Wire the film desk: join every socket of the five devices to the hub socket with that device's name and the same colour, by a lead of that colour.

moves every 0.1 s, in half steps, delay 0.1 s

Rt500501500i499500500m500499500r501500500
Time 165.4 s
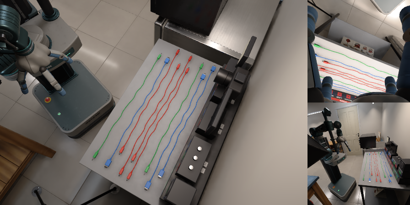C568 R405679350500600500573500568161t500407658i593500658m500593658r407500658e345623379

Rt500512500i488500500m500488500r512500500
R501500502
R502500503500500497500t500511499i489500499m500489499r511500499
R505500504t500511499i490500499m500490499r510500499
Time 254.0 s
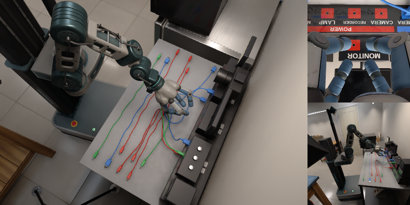C568 R536720337569564465572445543041t500470657i530500657m500530657r471500657e442627363

R558520590
R556524589502502502500
R556528589502502502500
R555532587
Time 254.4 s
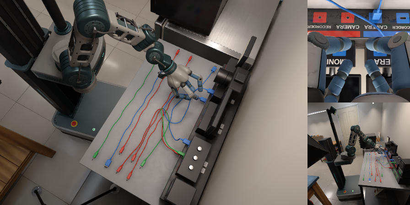C568 R548724356567566465574447541041t500470657i530500657m500530657r471500657e456631374

R553536585500500502500
R553538585500500504500
R551538583
R544534572502500502500
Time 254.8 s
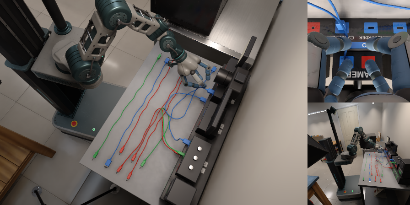C568 R560732375565567465575448541041t500470658i530500657m500530657r471500657e470637387

R536528556
R524520540
R515512525
R507504511
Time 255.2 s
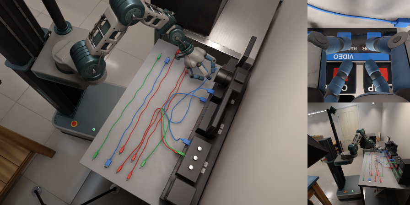C568 R568738387565568466576448540041t500470658i530500657m500530657r471500657e479644397

hold
hold
hold
R501506494t500512500i489500500m500488500r512500500
R503512490i488500500
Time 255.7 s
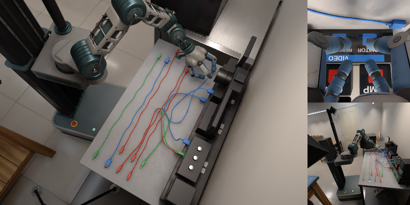C568 R569738389565568466575448540041t500470658i530500657m500530657r471500657e480645398

R504518485t500513500i488500500m500488500r512500500
R504520483t500506500i492500500m500495500r505500500
R506520483t500506500i495500500m500495500r505500500
R506520485t500502499i499500499m500498499r502500499
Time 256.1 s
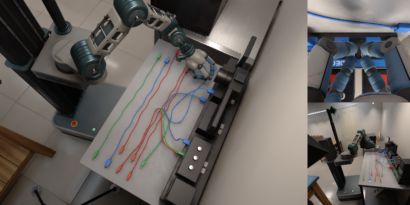C568 R570742386565568466576448540014t500484658i517500658m500517658r483500658e482646397

R506522485t500509496i488500494m500487494r513500494
R504522485t500501500i497500500m500497500r503500500
R505522487t500506497i490500495m500491495r509500495
R505522491t500502499i498500499m500498499r502500499e505516493
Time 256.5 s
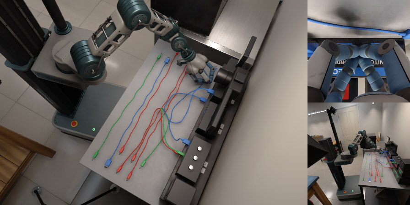C568 R571746383565568466575448540004t500489657i512500656m500512656r488500656e484649396

R503522494t500499501i500500501m500501501r500500501
R502522496
R502520498i500500501
R500516500
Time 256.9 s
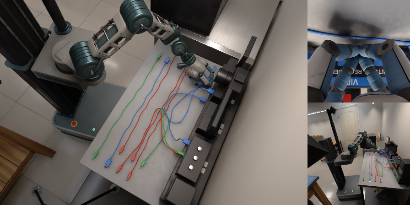C568 R572752381565568466575448540007t500488658i513500658m500513657r487500658e487654396

R492510503
R483508510500500502500m500499500
R471506515t500499500
R464506518
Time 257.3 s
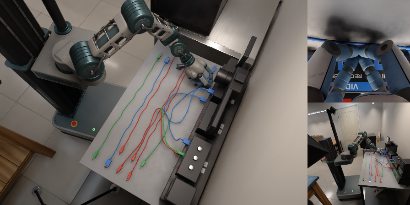C568 R571753382565568466575448540006t500489657i511500657m500513658r487500658e486654396

R468506518
R475506513
Rt500498501i502500501
R492506503
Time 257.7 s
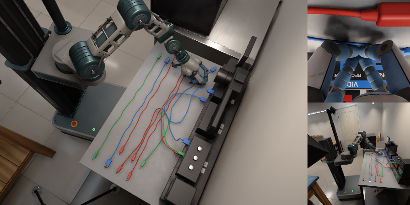C568 R565753385565568466575448540006t500489657i511500657m500513658r487500658e484652399

hold
hold
hold
R496496500t500484501i516500501m500511500r489500500
R496482500t500471500i529500500m500521500r479500500
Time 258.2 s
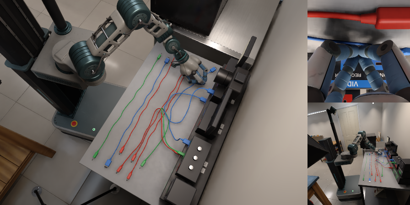C568 R564753385565568466575448540007t500488657i512500657m500513658r487500658e483652399

R498458500t500470499i531500499
R500436502500498500500t500477498i524500497
R502422504500488502500t500497500i504500500
R502422504502476504500t500507502i494500501
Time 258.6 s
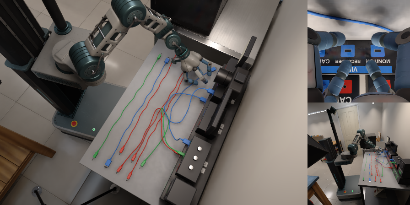C568 R564743386565568467575448541059t500456656i543500656m500533658r467500658e479646397

R504442504503468506500t500510502i491500502
R507466507503464506500
R507482509501462506500i497500500
R507488509501460506500
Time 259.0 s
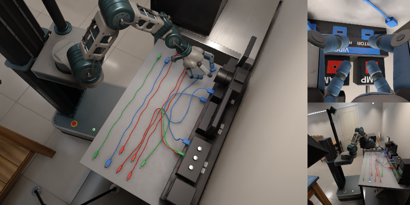C568 R565732388568571484565451557050t500466658i535500658m500534658r466500658e471638387

R507494507503460508500
R507498509503462508500
R507498509501462506500
R505500510501462506500
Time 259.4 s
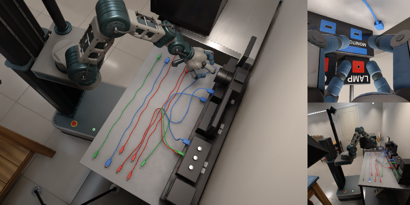C568 R567731390566575503549453573049t500466658i534500658m500534658r466500658e469636378

R505500510501462506500
R505500510499462508500
R507498509499460508500
R507500509499460506500
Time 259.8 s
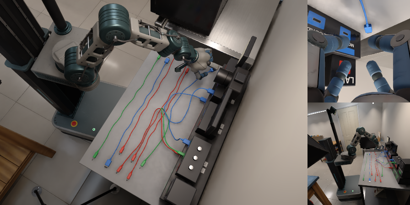C568 R568731393558579522526456586049t500466658i534500658m500534658r466500658e471639370

R505500510499462506500
R505500512497462506500
R505498512496462504500
R507500511496462504500
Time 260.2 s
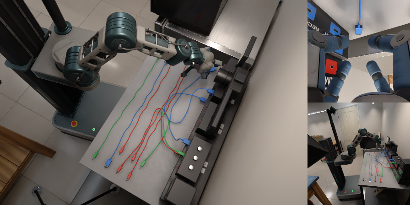C568 R569731396546581535503459591049t500466658i534500658m500534658r466500658e477643366

R505500512496462504500
R505500512496464504500
R505500510496468504500
R503500506496474502500
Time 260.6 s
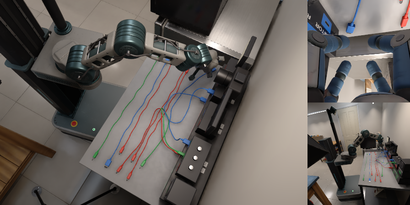C568 R569731398535584542482461591049t500466658i534500658m500534658r466500658e482647365

R503500506498482502500
R500498504500488502500
R500500502
hold
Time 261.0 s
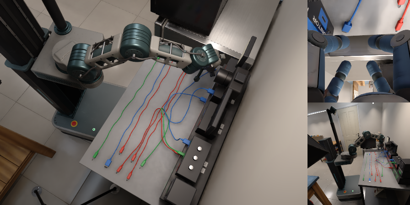C568 R569731399528585545472462588049t500466658i534500658m500534658r466500658e487651364

hold
hold
R500500498500504500500t500507500i494500500m500493500r507500500
R500502498500508498500t500513500i488500500m500487500r513500500
R500502500502514498500t500513500i488500500m500487500r513500500
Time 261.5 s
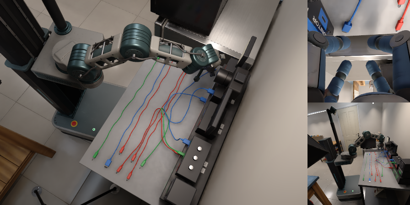C568 R569731399529585545473462589042t500470658i531500658m500531658r470500658e487651364

R500502500504522498500t500513500i488500500m500487500r513500500
R500504498504530498500t500506500i487500500m500488500
R498506498504534496500t500507499i494500499m500493499r506500499e469482507
R496506498504536496500i494500499m500495499r505500499
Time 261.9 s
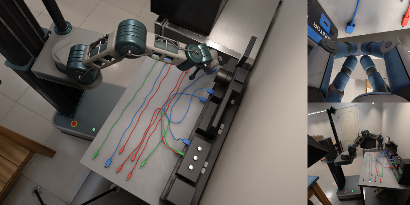C568 R570731399538583541488460591013t500484658i516500658m500515658r484500658e483647365

R496506498505538493500t500507497i492500496m500491495r510500495
R498506500503538494500t500501500i497500500m500499500r502500500
R498508500503536494500t500506497i492500495m500491495r509500495
R498506498503536494500t500502500i498500499m500497499r503500499
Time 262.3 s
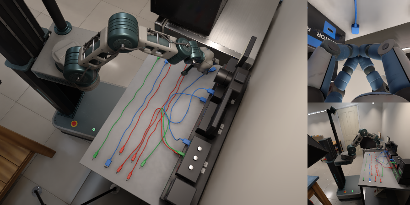C568 R569733398551580532511457590005t500488657i512500657m500512657r488500657e477643368

R498506498501538494500t500499501i500500501m500501501r500500501
R496506500501538494500
R498506502501538494500
R498508500501538494500
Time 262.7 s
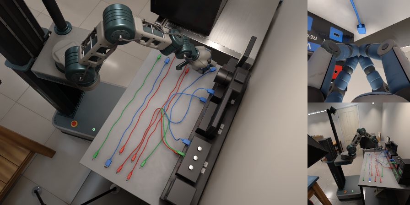C568 R569734398562577518533454583006t500488658i513500658m500512658r487500658e473640374

R498510500499538494500
R500512500499536494500
R504516498499538492500
R508524495499538492500
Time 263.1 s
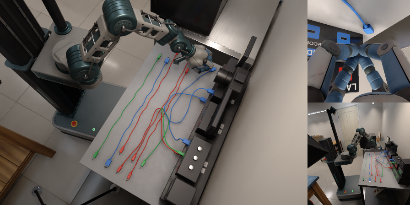C568 R569736397568574501552452571006t500487658i513500658m500513658r487500658e473640382

R510528495499538494500
R513536493497534494500
R517540490497530494500
R517542492497524494500
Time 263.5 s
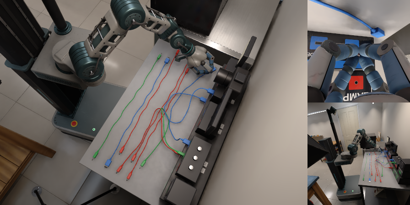C568 R572743395569570482566449556006t500487658i513500658m500513658r487500658e479644392

R515538492498518496500
R510534495498512498500
R506528497
R502522500500502500500
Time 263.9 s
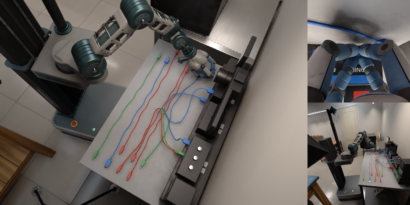C568 R575750393568568473571449548006t500487658i513500658m500513658r487500658e486652399

R500518498
R494512501
R486506503
R475506507e486500501
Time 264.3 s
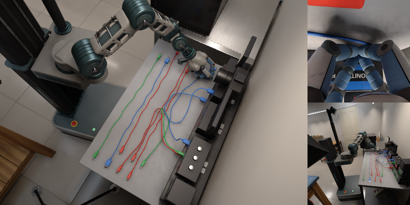C568 R574753393568568473571448548005t500489657i512500657m500513658r487500658e488654401

R465506510
R461506510
R465506512
R471506509i501500500
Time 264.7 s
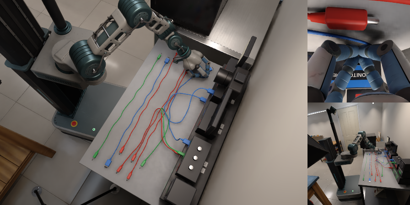C568 R568753395568568473571448548005t500489657i511500657m500513658r487500658e484653402

R477506507t500498501i502500501
hold
hold
hold
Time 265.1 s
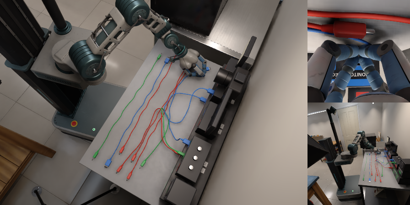C568 R565753396568568473571448548005t500489657i512500657m500513658r487500658e482652403

R496496500t500492501i508500501m500505500r495500500
R496482500t500477500i522500501m500517500r483500500
R498456498t500471498i529500499m500520499r480500499
R500432500500498500500t500483499i516500499
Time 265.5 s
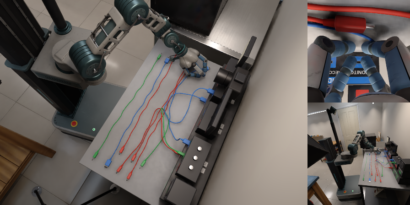C568 R564750397568568473571449548030t500473658i525500658m500522658r478500658e481650402

R498420502502488504500t500497500i505500499
R498422504503476510500t500504501i498500500m500503500
R498442502503468514500
R498464502504466516500
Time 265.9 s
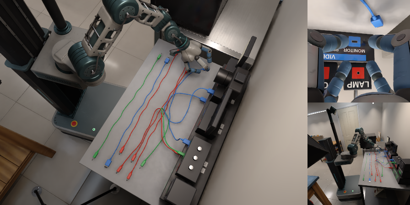C568 R564734397567572482567451555049t500465657i535500657m500533657r467500657e473640395

R497482506504464516500
R497488506501462514500
R499494506501464514500
R499498506500464516500
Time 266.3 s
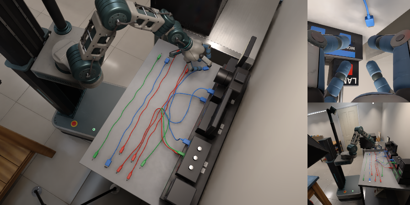C568 R563731399562579500556457571049t500466657i534500657m500533657r466500657e469635384

R497498506499468514500
R497498506499474510500
R498498504501482508500
R500500502500490504500
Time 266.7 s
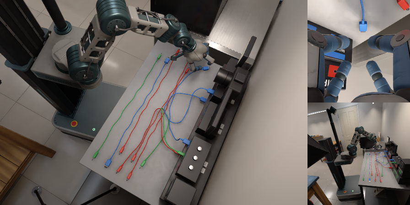C568 R562730401553584511543462582049t500466657i534500657m500533657r466500657e469635379

R500500500500496502500
hold
hold
hold
R502504502500500498500
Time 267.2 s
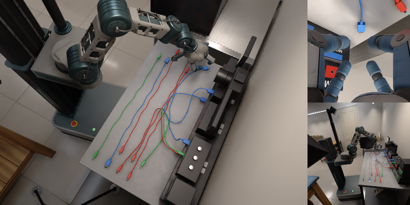C568 R562730401551585513541462583049t500466657i534500657m500533657r466500657e470636378

R504508504501500494500
R511516505504500485500
R515524506506500479500
R519532508507500473500
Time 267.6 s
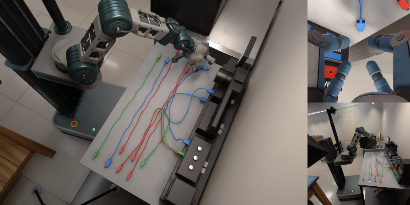C568 R564733402557581515538458582049t500466657i534500657m500533657r466500657e471636378

R523538512507500469500
R523544510507500467500
R521548510507500471500
R515548508506500479500
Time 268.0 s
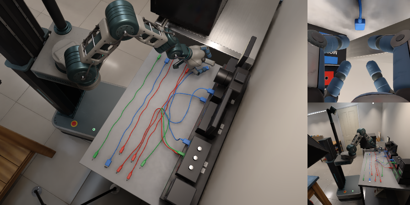C568 R569741404573566518528447580049t500466657i534500657m500533657r466500657e475642380

R507544505505500487500e525544507
R502536502
R500524498502500496500
R500512500500500498500
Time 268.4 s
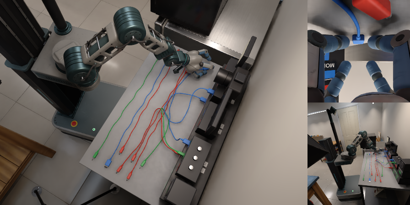C568 R571749405578559520523443579049t500466657i534500657m500533657r466500657e481650381

hold
hold
R500506500t500505500i495500500m500495500r505500500
R500510500t500511500i489500500m500489500r511500500
R500510500t500511500i489500500m500488500r511500500
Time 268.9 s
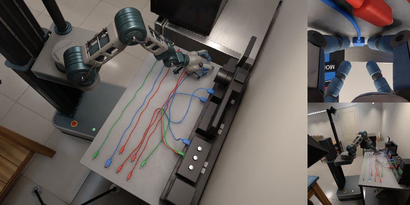C568 R571750405579559520523443579045t500468657i532500657m500533657r467500657e481652382

R500508500t500511500i489500500m500488500r511500500
R500508500t500501500i499500500m500494500r506500500
Rt500513492i480500489m500483490r517500490
R502510500t500526483i462500473m500467475r533500475
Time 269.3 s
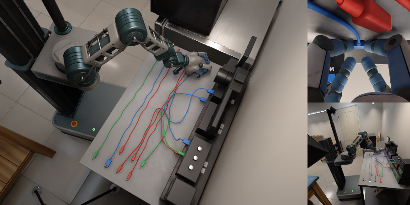C568 R571751405579558520523443579024t500476659i524500658m500519657r480500657e482652382

Rt500535475i452500459m500460462r540500463
R500504498t500533477i453500461m500469471r531500472
R500500498t500532478m500470473
R500492498
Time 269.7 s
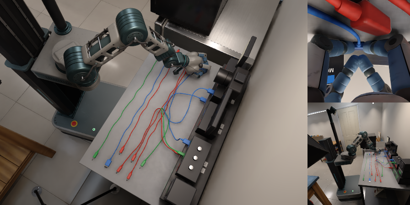C568 R571751405579559520523442579010t500478656i522500656m500508650r491500650e482653382

R500478498
R500454500t500528483i458500469m500475480r525500480
R500434500t500523487i465500476m500481486r519500486
R500416498500502500500t500518491i472500483m500488492r512500492
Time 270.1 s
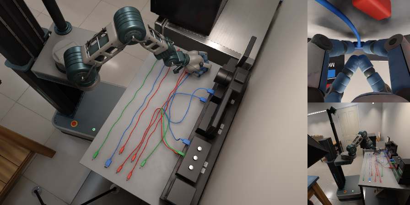C568 R571747405578559520523443579011t500478656i522500656m500508650r491500650e480649381

R495404494500504500500t500514493i477500487m500493495r507500495
R485402490500514500500t500516492i473500485m500490493r510500494
R476412482500524502500t500520489i468500480m500484489r516500489
R469436477500532502500t500524487i464500476m500480485r520500486
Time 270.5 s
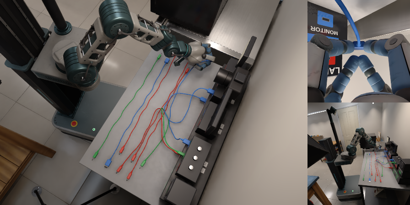C568 R569728403579559516527443578013t500478656i523500656m500509650r490500650e469638379

R467462471500536502500t500527484i460500471m500476481r524500481
R465482470500538502500t500529481i456500466m500473477r528500477
R465494470498538502500t500532479i453500461m500470473r531500473
R466504467498538502500m500470473
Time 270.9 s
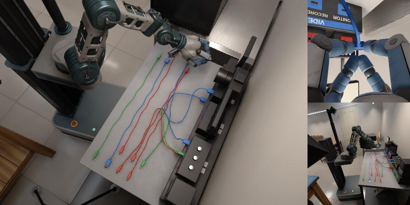C568 R562718397580560497545443569011t500478656i523500656m500508650r491500650e460631382

R470516465500538502500
R480530460500538500500
R489544457498536500500
R505558457498528502500t500529482i455500464m500472476r528500476e545538527
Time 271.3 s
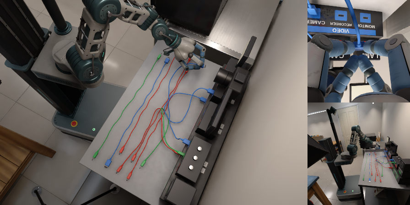C568 R556721389576561476563443554010t500479655i523500656m500508650r491500650e461632388

R520566462500518502500t500524486i460500472m500478483r522500483
R527564467500510500500t500520489i466500478m500484488r517500488
R530556479t500524487i462500473m500479484r521500484
R523540489500500500500t500527484i457500468m500475480r525500480
